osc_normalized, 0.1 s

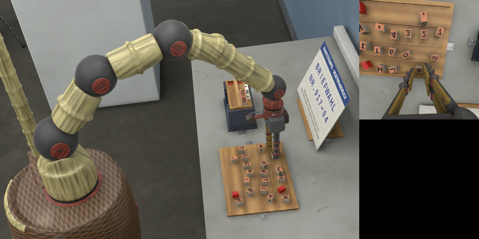R 721 -44 37, 0 0 -100, 28 96 0, 26. Camera 6 -1232 1385, 24 73 -64, 90 -41 -13

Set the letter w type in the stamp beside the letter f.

[0.000, 0.000, 0.000, 0.000, 0.000, 0.000, 0.77]
